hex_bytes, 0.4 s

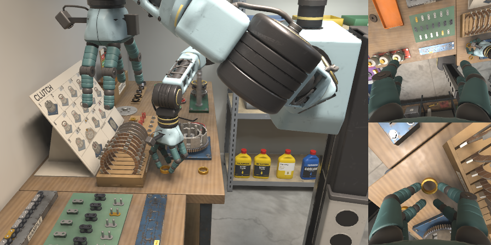R -49 517 817, -1 100 0, -82 0 57, 29, tips 19 -23 131, 19 22 131, -19 15 129, -19 -15 129. L -121 175 528, 0 100 0, 24 0 97, 112, tips 19 66 131, 19 -66 131, -19 -66 131, -19 66 131. Base. Camera 561, 0 42 91, 100 0 0

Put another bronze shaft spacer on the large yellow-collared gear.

51D94F554800800800E208008397F88007A07DE8007A37E180085D7E37FE8067FD800800800000800800800800800800800800800800800800800800800
